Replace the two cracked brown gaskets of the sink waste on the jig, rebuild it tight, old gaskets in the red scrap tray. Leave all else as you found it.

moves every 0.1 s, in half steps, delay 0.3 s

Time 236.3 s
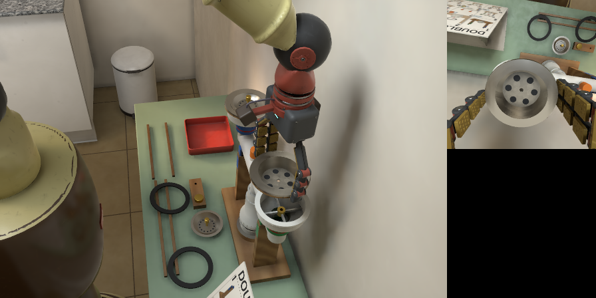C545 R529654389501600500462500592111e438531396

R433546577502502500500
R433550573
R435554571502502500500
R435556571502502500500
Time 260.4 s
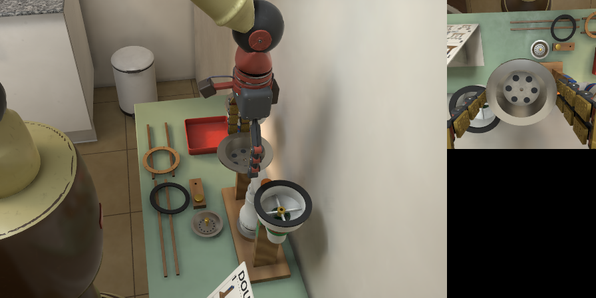C545 R517658404500600500480499598112e430529401

R542520447
R526536467
R508538487
R498526498
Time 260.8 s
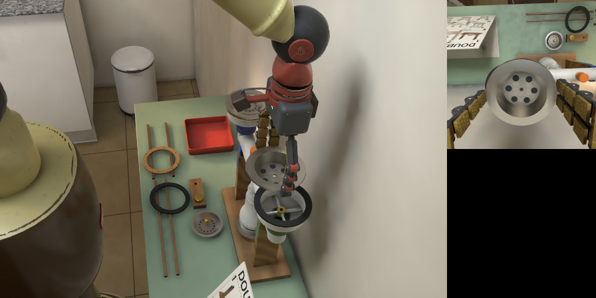C545 R530653388499600500480499598112e439532395

R496512502
hold
hold
hold
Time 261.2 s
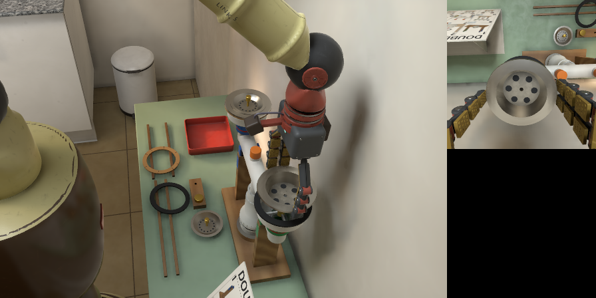C545 R534661384500600500480500598112e445535393

hold
hold
R496496502
hold
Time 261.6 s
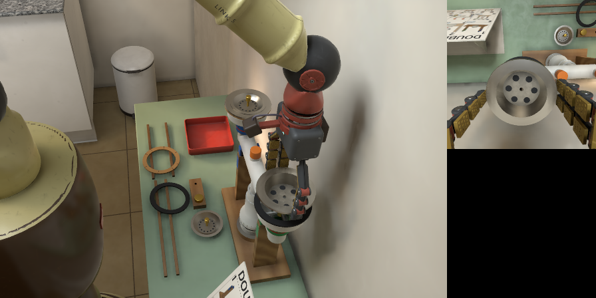C545 R534661384500600500480500598112e445536393

R496496502
hold
hold
R496504500
R496516502
